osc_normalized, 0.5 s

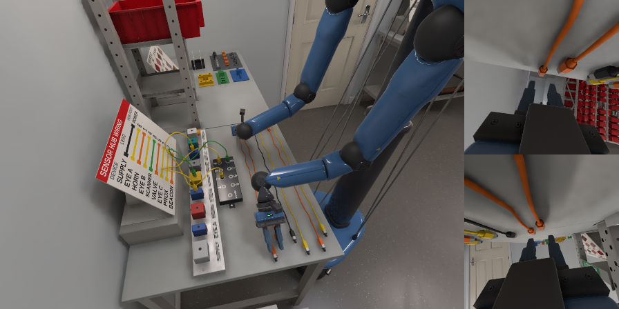R 458 -303 49, -1 -82 -57, 100 0 0, 28. L 455 353 48, -1 82 -57, -100 -1 0, 28. Base. Camera 598 640 814, -7 -70 -71, -98 17 -7

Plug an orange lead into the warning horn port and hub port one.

[0.024, 0.005, -0.178, 0.013, -0.003, 0.014, 0.41, 0.019, -0.004, -0.168, 0.003, 0.003, -0.028, 0.41, 0.000, 0.000, 0.000]
